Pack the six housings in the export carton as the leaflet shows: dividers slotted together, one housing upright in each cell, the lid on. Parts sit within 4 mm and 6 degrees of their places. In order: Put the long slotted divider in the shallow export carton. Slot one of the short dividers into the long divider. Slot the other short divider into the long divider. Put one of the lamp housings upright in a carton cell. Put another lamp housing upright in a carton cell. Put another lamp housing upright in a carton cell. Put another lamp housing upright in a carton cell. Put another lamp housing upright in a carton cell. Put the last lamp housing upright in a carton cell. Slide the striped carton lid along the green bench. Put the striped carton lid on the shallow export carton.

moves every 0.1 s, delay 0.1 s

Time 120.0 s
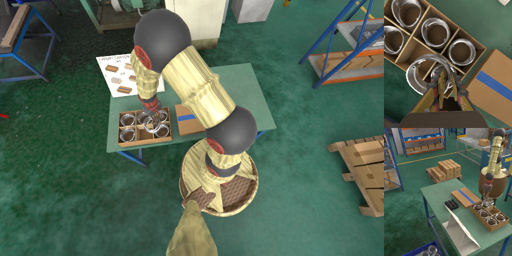C567 R443711354493600507567499574015e487553314

R465513490500493502500
R480516495500496502500
R493512498
R499504500
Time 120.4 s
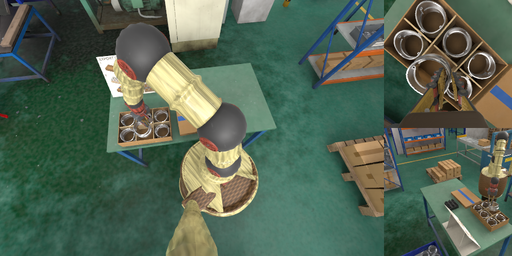C567 R431716351492599506561500580015e480558315

hold
R502498499
hold
hold
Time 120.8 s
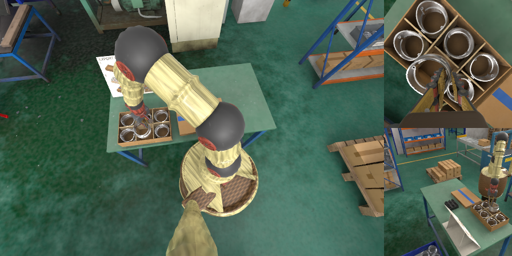C567 R430717350491599506561500579015e479558314

hold
R502498501
R503498502
hold
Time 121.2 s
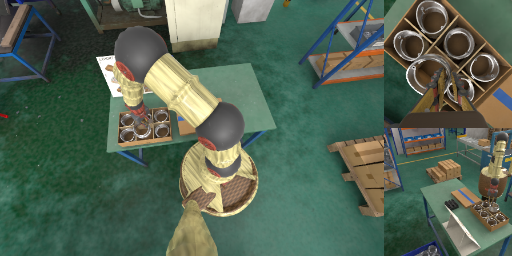C567 R430717351491599506561500579015e479559315

hold
hold
R502503498500502501500
R503508497500504501500
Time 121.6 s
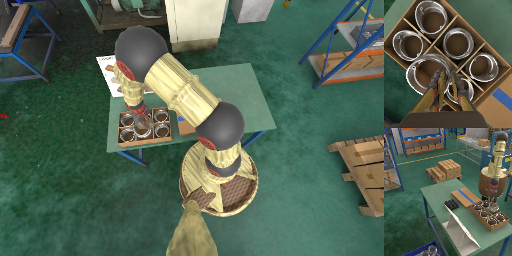C567 R430718351491599506561500579015e479559315

R504510497500504500500
R502507498
R503503498
R504501497
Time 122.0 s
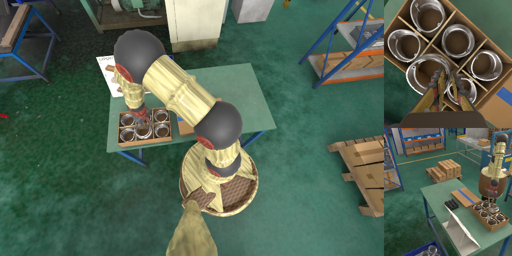C567 R431722350492599507564500577015e477561316

R503503499497500498500
R500507501495500494500
R497512503494500493500
R497516503496500495500
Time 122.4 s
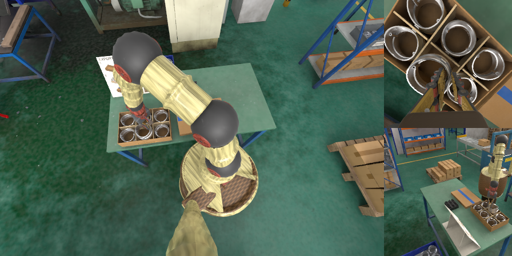C567 R430725350498600501564500577015e473565319

R499519502
R501521500
R502521499
R502519499
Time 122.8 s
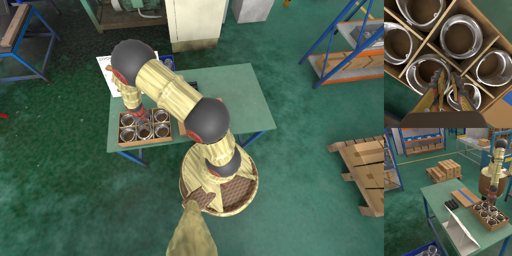C567 R430734350500600500564500577015e469572322

R502514500
R501509500
hold
hold
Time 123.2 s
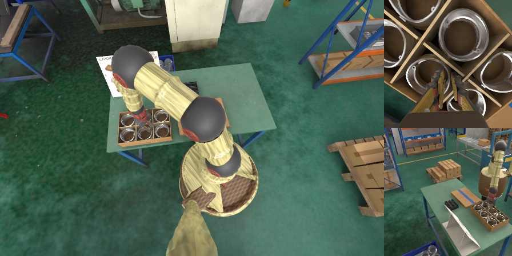C567 R430739351500600500564500577015e467576323

hold
R502500500500500500510
R502500500500500500507
hold
hold
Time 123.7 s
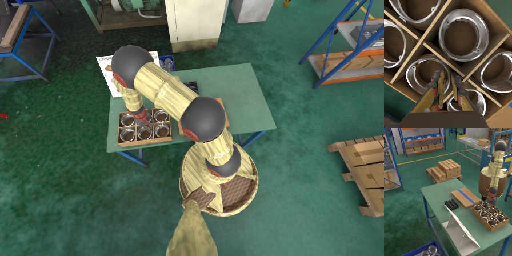C567 R430739351500600500564500577015e467576324

hold
hold
R501491499
R501480499
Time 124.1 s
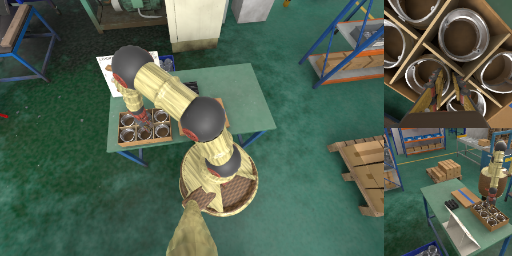C567 R430739351500600500564500577022e467576323

R501465500
R501453501
R501451500
R501459500
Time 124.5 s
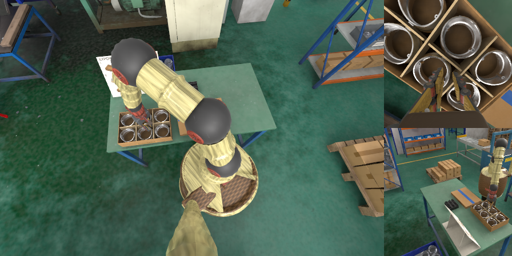C567 R430725351500600500564500577022e474564318

R501475500
R501488501
hold
hold
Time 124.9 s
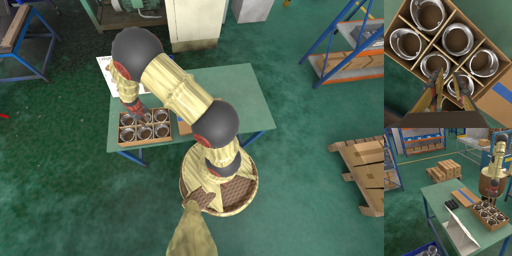C567 R430717351500600500564500577022e476560317

hold
hold
hold
hold
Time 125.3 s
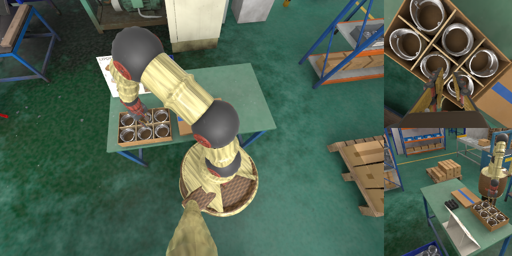C567 R430717351500600500564500577022e476560317

R502498499
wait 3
R501498500 B499499500
B495495502
B490490504
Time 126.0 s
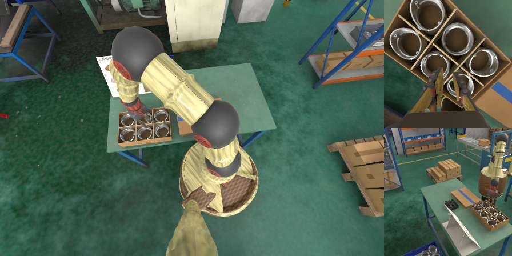C567 R430716351500600500564500577022e477560316

B485484506
B480479508
B475473510
B470468512
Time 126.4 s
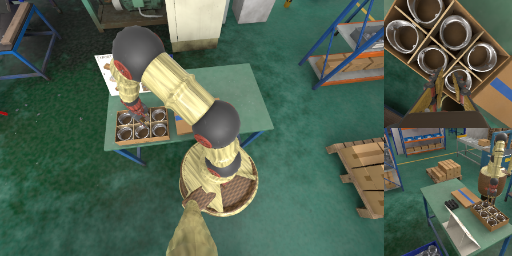C567 R431716350500600500564500577022e480559316

B466464513
B463460515
B460456516
B457453517
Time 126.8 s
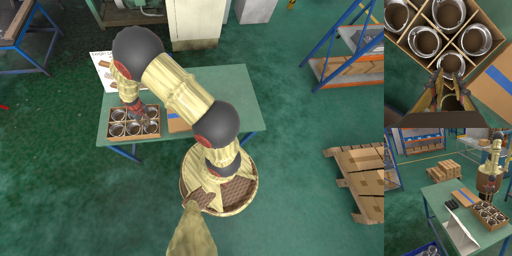C567 R431716351500600500564500577022e480560316

B454452518
B453450519
B453449519
B453449519
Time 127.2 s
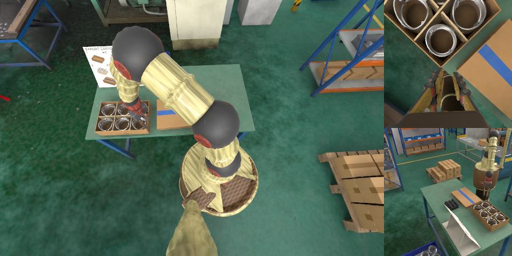C567 R430716351500600500564500577022e480560316

B453450519
B454451518
B456452517
B459455516
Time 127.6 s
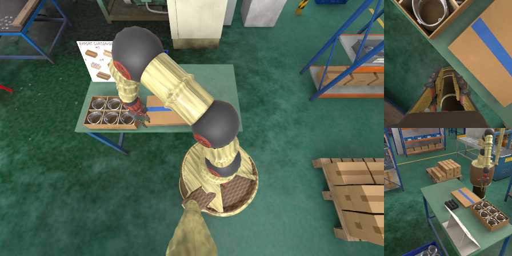C567 R430716351500600500564500577022e479560316

B461458516
B465462514
B469467512
B473472510
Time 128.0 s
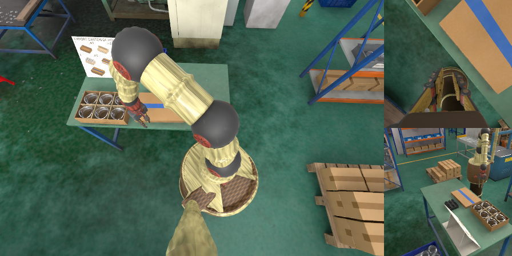C567 R429716351500600500564500577022e477560316

B478477509
B483482507
B488487505
B493493503
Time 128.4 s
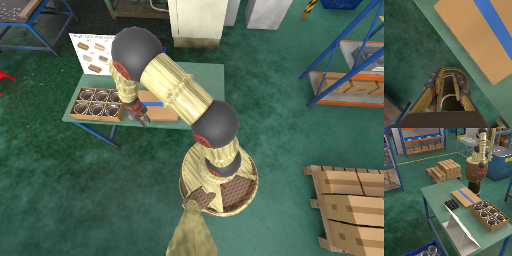C567 R429716351500600500564500577022e476560317

hold
hold
hold
hold
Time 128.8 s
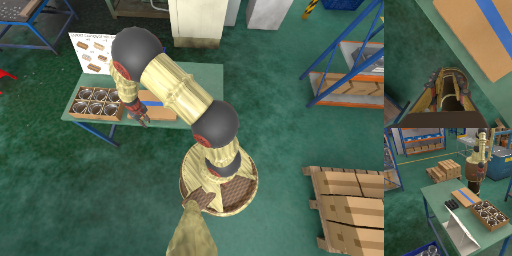C567 R430717351500600500564500577022e476560317

hold
hold
hold
hold
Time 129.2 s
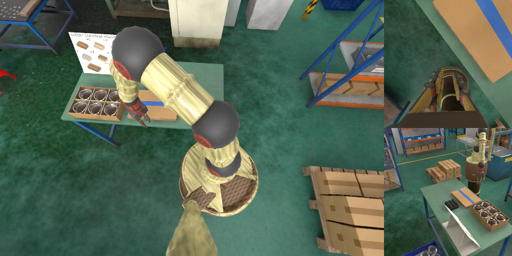C567 R430716351500600500564500577022e476560317

R501499501500501500500
R502499509500504500500
R504500519500509500500
R505501534500516500500
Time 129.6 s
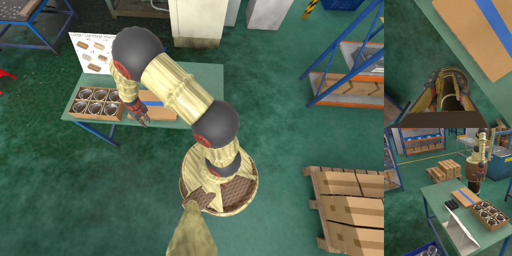C567 R430716353500600500567500574022e477561319

R506502544500522500500
R507502550500525500500
R507502552501526500500
R507502552501526500500
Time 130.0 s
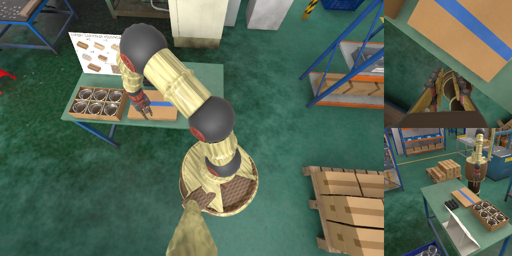C567 R432718370500600499586500551022e478566329

R507502552501526500500
R508503552501526500500
R507505552501525500500
R507512547501523500500
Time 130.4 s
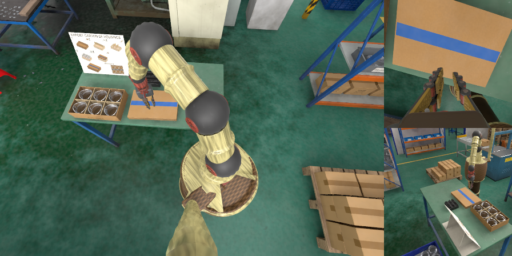C567 R435720391500600499598500517022e480573340

R505517540501519500500
R504520523501512500500
R502518509
R502511498
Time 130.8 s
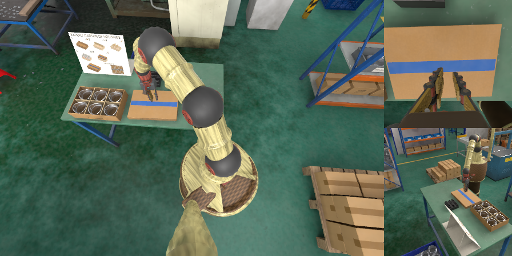C567 R436727404500600499600500494022e479582347

hold
hold
hold
hold
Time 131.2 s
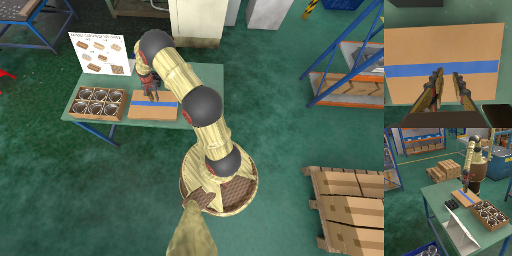C567 R436729404500600500600500495022e479582347

hold
hold
R500499500
hold
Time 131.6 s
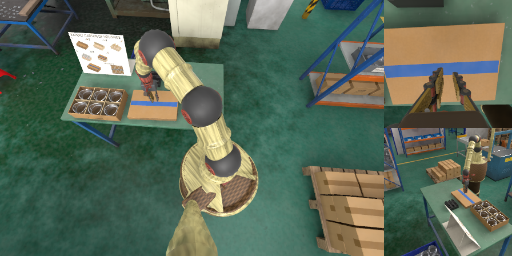C567 R436729404500600500600500495022e479582347

hold
hold
R501508500500500500524
R500519500
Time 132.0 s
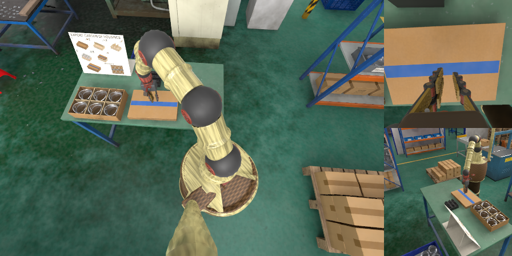C567 R436730405500600500600500495022e478583348

R501527499
R500526500
R501520499
R502513498
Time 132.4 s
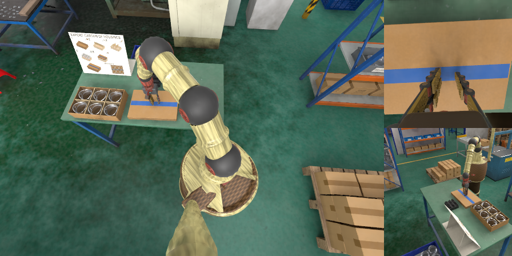C567 R436741404500600499600500495042e476591350

R504505499
R508505498
R513505497
R518505496
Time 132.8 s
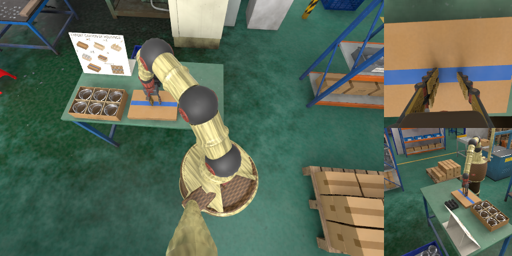C567 R437741405499600501600501495046e477591352

R527505494499500499497
R534505492499500499496
R540505491499500499509
R539504491499500499490
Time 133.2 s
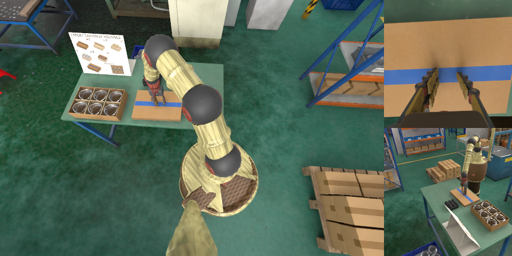C567 R447741403499600501600501495043e482587352

R539505491499500499505
R539505491499500499503
R539504491
R539504491
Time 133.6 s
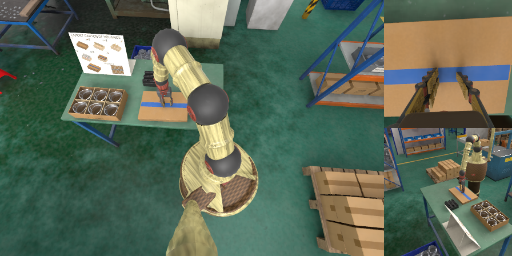C567 R461741401499600501600501495048e489584352

R539504491
R539504491
R539504491499500499497
R539504490499500499490
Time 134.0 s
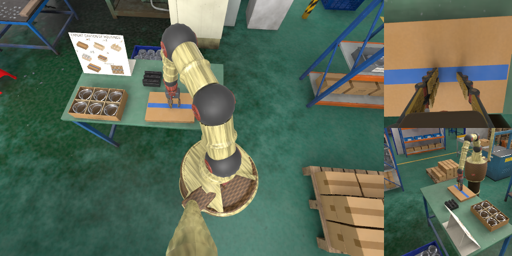C567 R475741399499600501600501495044e497581353

R538504491499500499504
R538504491499499499505
R538504491
R538504491499500499500
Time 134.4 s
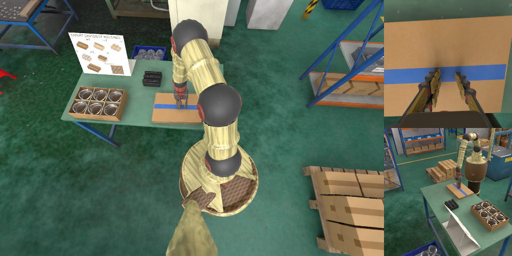C567 R489741397499600501600501496036e505578354

R538504490
R537504491
R538504490
R538504491
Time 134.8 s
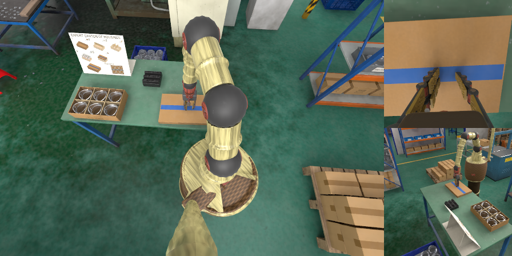C567 R503742394499600501600501495048e514577354

R538504490
R537504490
R537504490499500499497
R537504490
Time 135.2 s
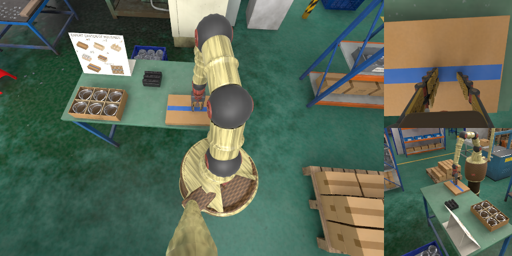C567 R517742392499600501600501495044e523575354

R537504490
R536504491
R533504491
R526504492
